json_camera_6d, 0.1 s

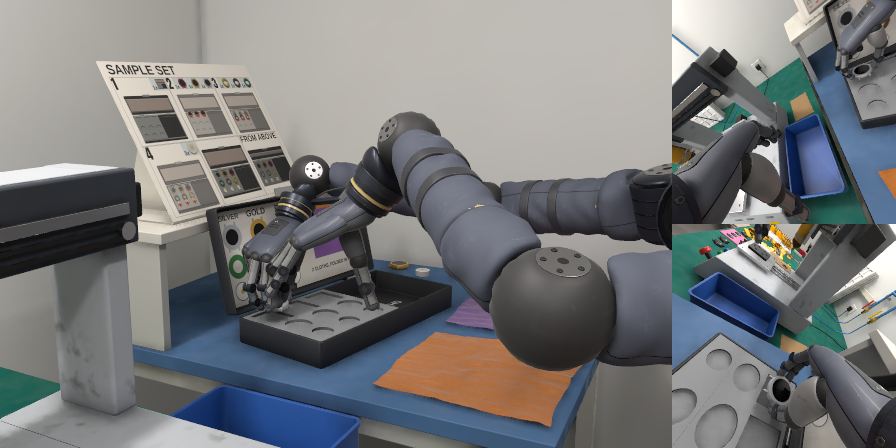R -100 126 1170, 0 98 20, -64 15 -75, 37, tips 15 20 124, 24 71 126, 6 72 125, -10 43 56, -22 42 51. L -13 93 878, 1 98 20, 97 4 -22, 96, tips 15 12 123, 21 -106 124, 4 -106 125, -13 -107 122, -28 -104 102. Base. Camera 432, 0 -98 -20
{"right": {"position": [-0.100, 0.126, 1.170], "rotation": [0.767, 0.131, -0.628, -0.641, 0.152, -0.752], "gripper": 0.037, "thumb": [0.015, 0.020, 0.124], "index": [0.024, 0.071, 0.126], "middle": [0.006, 0.072, 0.125], "ring": [-0.010, 0.043, 0.056], "little": [-0.022, 0.042, 0.051]}, "left": {"position": [-0.013, 0.093, 0.878], "rotation": [0.228, -0.197, 0.954, 0.974, 0.041, -0.224], "gripper": 0.096, "thumb": [0.015, 0.012, 0.123], "index": [0.021, -0.106, 0.124], "middle": [0.004, -0.106, 0.125], "ring": [-0.013, -0.107, 0.122], "little": [-0.028, -0.104, 0.102]}, "base": [0.000, 0.000, 0.000]}

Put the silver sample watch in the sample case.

{"right": {"position": [-0.106, 0.129, 1.174], "rotation": [0.762, 0.132, -0.634, -0.648, 0.151, -0.747], "gripper": 0.022, "thumb": [0.016, 0.035, 0.121], "index": [0.023, 0.064, 0.124], "middle": [0.006, 0.065, 0.123], "ring": [-0.010, 0.043, 0.056], "little": [-0.022, 0.042, 0.050]}, "left": {"position": [-0.013, 0.092, 0.878], "rotation": [0.228, -0.197, 0.954, 0.974, 0.041, -0.224], "gripper": 0.096, "thumb": [0.015, 0.012, 0.123], "index": [0.021, -0.106, 0.124], "middle": [0.004, -0.106, 0.125], "ring": [-0.013, -0.107, 0.122], "little": [-0.028, -0.104, 0.102]}, "base": [0.000, 0.000, 0.000]}
